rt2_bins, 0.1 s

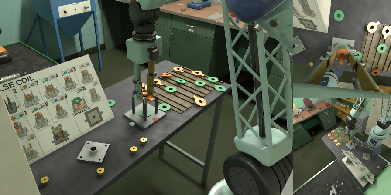R 534 -243 126, -1 0 -100, -20 -98 0, 56. Base. Camera 57 509 693, 44 -71 -55, -85 -53 0

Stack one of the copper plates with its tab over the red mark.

0 128 128 117 128 128 128 188 128 128 128
